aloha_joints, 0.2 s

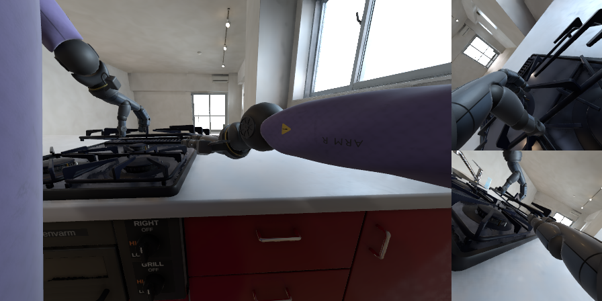R joints 83 -24 -88 54 -105 24 -172, 457 344 24, -4 48 -88, 34 83 44, 26, tips 52 88 64, 26 130 85, 7 130 85. L joints 8 145 -47 117 28 -3 117, 401 593 101, 3 6 -100, -90 -44 -5, 61, tips 17 2 106, 26 -75 107, 7 -75 107. Torso joints 241. Camera 242 65 155, 72 65 -25, 67 -74 0
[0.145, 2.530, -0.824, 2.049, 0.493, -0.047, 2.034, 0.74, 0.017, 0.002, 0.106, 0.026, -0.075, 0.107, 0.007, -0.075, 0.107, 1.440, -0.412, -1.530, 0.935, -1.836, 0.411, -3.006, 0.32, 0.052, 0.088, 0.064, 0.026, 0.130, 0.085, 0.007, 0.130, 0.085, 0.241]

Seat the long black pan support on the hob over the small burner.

[0.145, 2.534, -0.822, 2.051, 0.491, -0.056, 2.032, 0.56, 0.019, -0.038, 0.102, 0.026, -0.051, 0.101, 0.007, -0.062, 0.105, 1.441, -0.410, -1.532, 0.940, -1.842, 0.410, -2.999, 0.31, 0.052, 0.088, 0.064, 0.026, 0.129, 0.084, 0.007, 0.130, 0.084, 0.241]
